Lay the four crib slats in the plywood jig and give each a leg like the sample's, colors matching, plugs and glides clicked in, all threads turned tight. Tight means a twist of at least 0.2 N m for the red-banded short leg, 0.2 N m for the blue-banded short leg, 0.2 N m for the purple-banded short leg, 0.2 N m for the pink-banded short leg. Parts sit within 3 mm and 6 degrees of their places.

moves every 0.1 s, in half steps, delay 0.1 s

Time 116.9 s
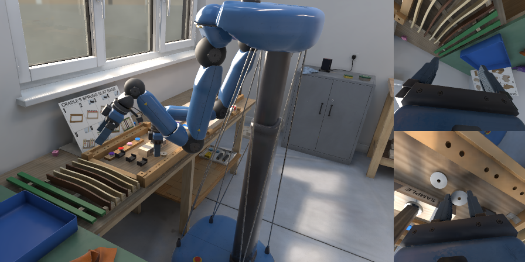C524 R460688596497600501519501402037e541630619 L415625509444582488521500402094e504633528

R564478609502538504500
R561482611500536503500
R557484613500534503500
R554484613500534500500
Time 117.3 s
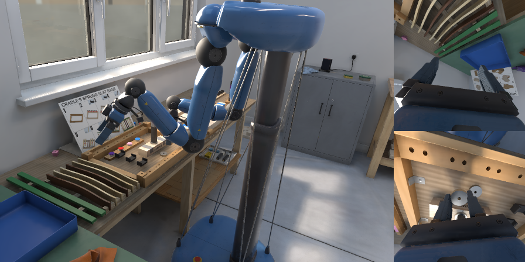C524 R475682622493600503488502401037e558633625 L415625509444582488521500402094e504633528

R553484615498534499500
R551486616498532499500
R551488616498532499500
R549486617498532499500
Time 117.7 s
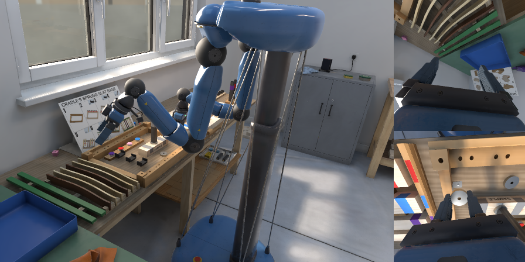C524 R487678647493600503463500407037e567633625 L415625509444582488521500402094e504633528

R549484617500532497500
R550486618500532497500
R550486618500532497500
R550486618500532497500
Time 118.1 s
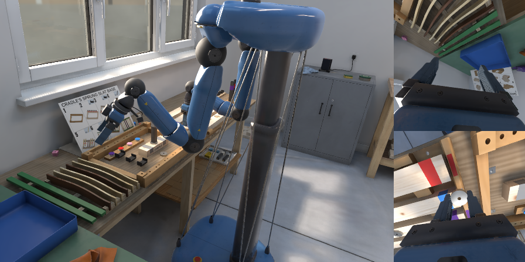C524 R498675672495600502442498419037e565633626 L415625509444582488521500402094e504633528

R547484618500532497500
R549486620498532496500
R549486620500532497500
R550486618500532497500
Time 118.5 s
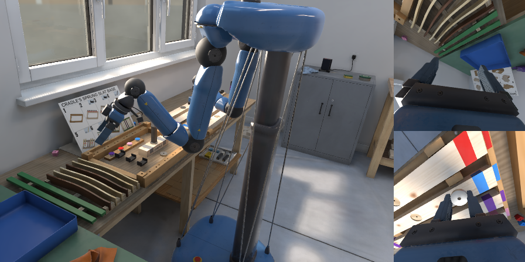C524 R509672698497600501424498435037e558633636 L415625509444582488521500402094e504633528

R550486618500532497500
R550490618500532497500
R548496614500530497500
R541504597500526497500
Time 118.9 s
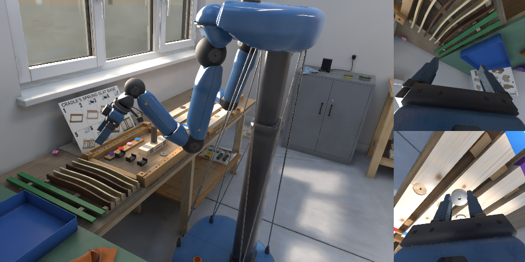C524 R518669720498600501412499453037e553628653 L415625509444582488521500402094e504633528

R532514575500520497500
R517522545501512498500
R507526517
R502516504
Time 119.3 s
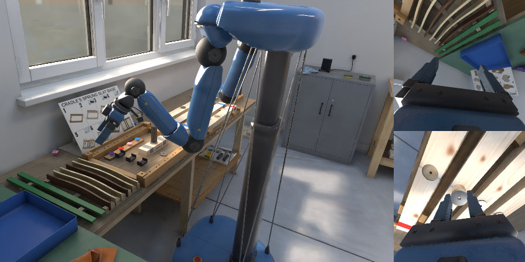C524 R527672740500600500405500470037e552623665 L415625509444582488521500402094e504633528

hold
R500500500
hold
hold
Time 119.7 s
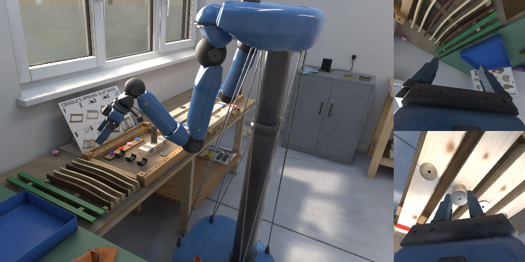C524 R527674741500600500404500470037e552623665 L415625509444582488521500402094e504633528

hold
hold
R500514500
R500530500
R500532500
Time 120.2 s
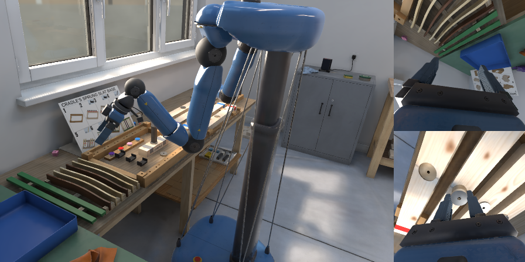C524 R527677741500600500404500470037e552623665 L415625509444582488521500402094e504633528

R500528500
R500522500
R500516500
R500508500
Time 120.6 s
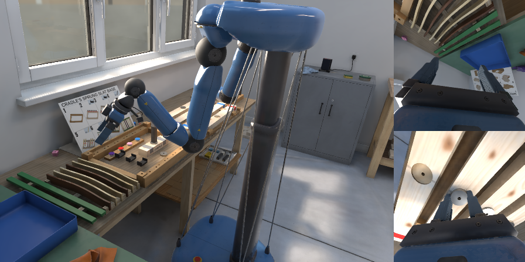C524 R527683741500600500404500470037e552623665 L415625509444582488521500402094e504633528

hold
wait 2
R500502500500500500515
hold
hold
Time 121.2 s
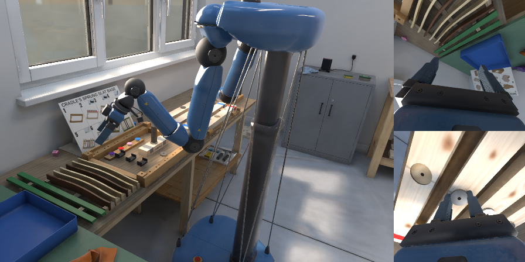C524 R527683741500600500404500470037e552623665 L415625509444582488521500402094e504633528

hold
hold
hold
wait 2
R498492499
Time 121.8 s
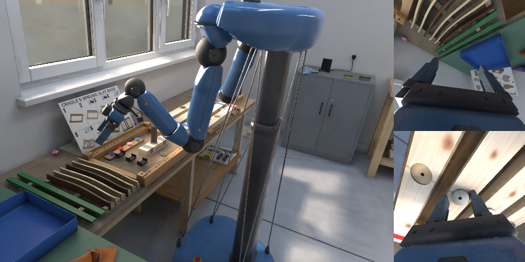C524 R527683741500600500404500470052e552623665 L415625509444582488521500402094e504633528

R498480496500500500506
R492470480500496500500
R483466458500490500500
R472472430500482500500
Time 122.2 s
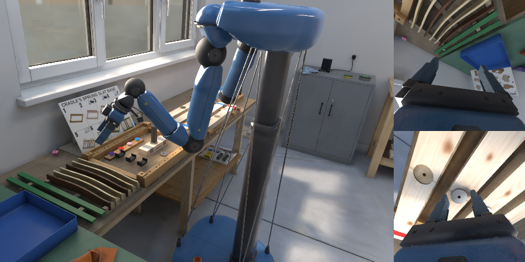C524 R526679739500600500405500469052e552624663 L415625509444582488521500402094e504633528

R461484407500474500500
R456494394500470500500
R454502390500470500500
R452506389499470502500
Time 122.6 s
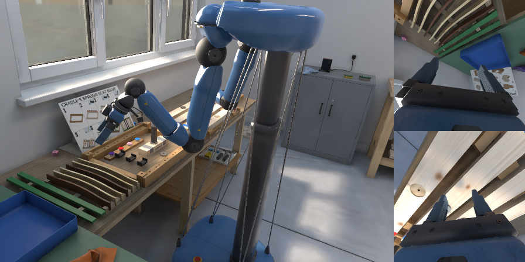C524 R518675720500600501412500453058e554630649 L415625509444582488521500402094e504633528

R452506389499470502500
R454506390498470499500
R455506388498470499500
R453506387499470502500
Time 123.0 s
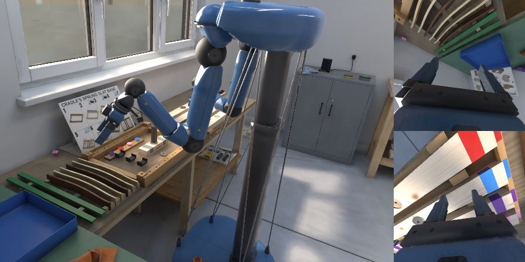C524 R509676698500600501423500436058e558633635 L415625509444582488521500402094e504633528

R452506389499470502500
R452504389499470502500
R452504389499470502500
R452504389499470502500
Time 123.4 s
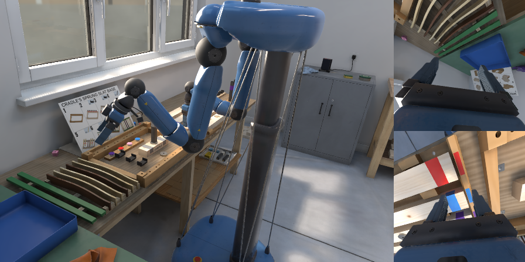C524 R497677670500600501442501418058e563633627 L415625509444582488521500402094e504633528

R451502388499470502500
R452502386499470502500
R451502388499468502500
R449498389499468502500
